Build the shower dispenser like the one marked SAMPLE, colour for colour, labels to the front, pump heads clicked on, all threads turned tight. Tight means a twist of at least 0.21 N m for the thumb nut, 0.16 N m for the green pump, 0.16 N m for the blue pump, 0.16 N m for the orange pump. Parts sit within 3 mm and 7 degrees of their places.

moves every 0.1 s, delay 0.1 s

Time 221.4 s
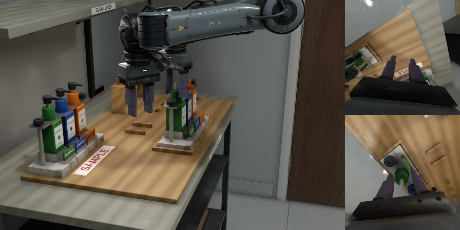C520 R502604575500600500421500561048e572538627 L479600522500600500418500443037e560533508

R500490500500462500500
R498476506500471500500
R496460514500482500500
R491466530500483500500e507499514
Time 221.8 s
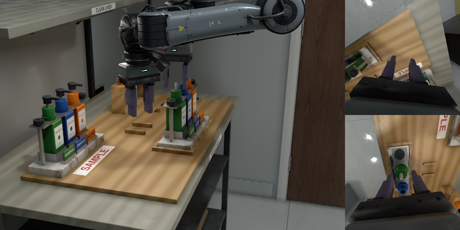C520 R502596577500600500401500516048e572538631 L479600521500600500418500443037e560533508

R485488549500476500500
R484504561500471499500
R483508563500469499500
R482508563501468501500
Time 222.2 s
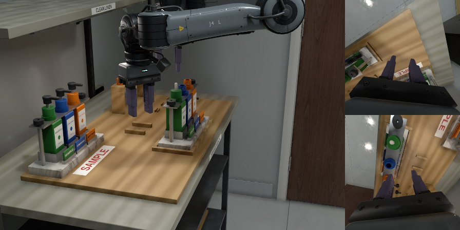C520 R496591599500600500402500478048e578537634 L480600522500600500418500443037e560533508

R482508563501468504500
R481507563501469506500
R480507563501469508500
R479506563501468509500
